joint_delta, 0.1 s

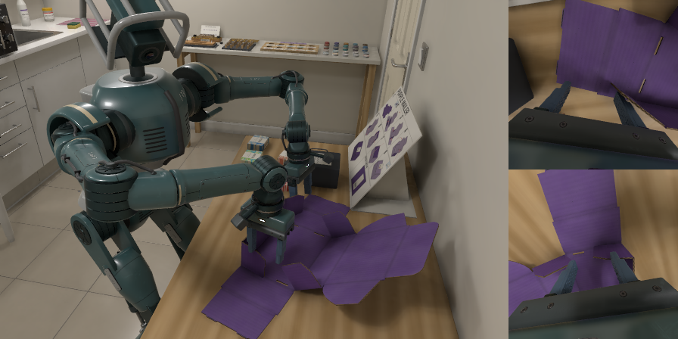R joints 99 29 -102 91 -81 82 -30, 489 -113 86, -1 1 -100, -100 -1 0, 61. L joints 87 54 -96 117 -102 79 -117, 430 210 34, 14 -1 -99, -1 -100 1, 80. Torso joints 312. Base. Camera 822 -729 706, -44 74 -50, 85 52 1

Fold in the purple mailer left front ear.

R492501492510487486510501 L499434509424510502490499
